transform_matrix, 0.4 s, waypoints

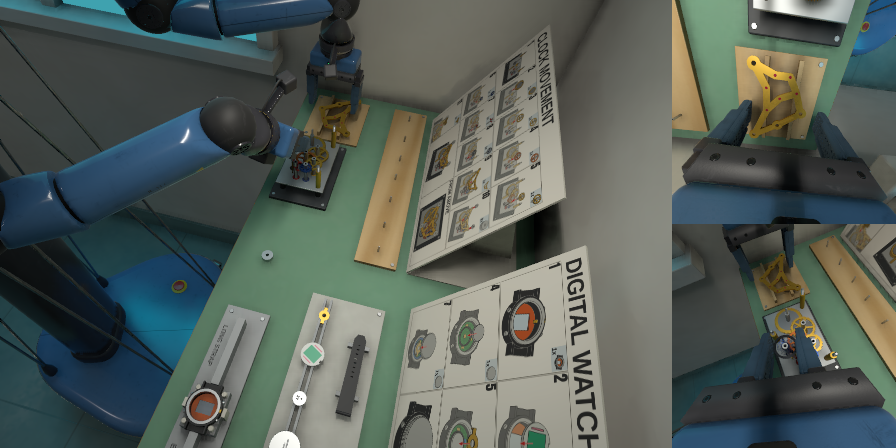R 462 72 967, 37 62 -69, 86 -51 0, 32. L 550 253 911, 0 -1 -100, -93 36 -1, 86. Base. Camera 478 -520 1520, 8 58 -81, 100 -6 5
right matrix: 0.349 0.862 0.368 0.462 0.598 -0.507 0.621 0.072 0.721 0.003 -0.693 0.967; gripper: 0.032
left matrix: -0.364 -0.931 0.004 0.550 -0.931 0.364 -0.005 0.253 0.004 -0.006 -1.000 0.911; gripper: 0.086
base: 0.000 0.000 0.000

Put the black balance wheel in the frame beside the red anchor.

right matrix: 0.349 0.862 0.368 0.462 0.598 -0.507 0.621 0.071 0.721 0.003 -0.693 0.946; gripper: 0.000
left matrix: -0.364 -0.931 0.004 0.551 -0.931 0.364 -0.005 0.253 0.004 -0.005 -1.000 0.911
